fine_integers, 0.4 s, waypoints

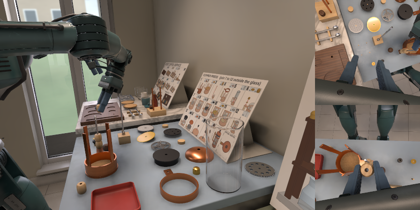R 359 70 191, -49 -14 -86, -27 96 0, 24. L 367 284 310, 36 -21 -91, -50 -87 0, 38. Base. Camera 367 -678 367, 26 93 -24, 96 -29 -6
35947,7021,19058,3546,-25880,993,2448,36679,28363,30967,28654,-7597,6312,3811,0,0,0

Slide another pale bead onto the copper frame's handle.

34174,6124,18746,3551,-25867,976,1669,36688,28360,30974,28654,-7594,6316,3811,14,7,-1
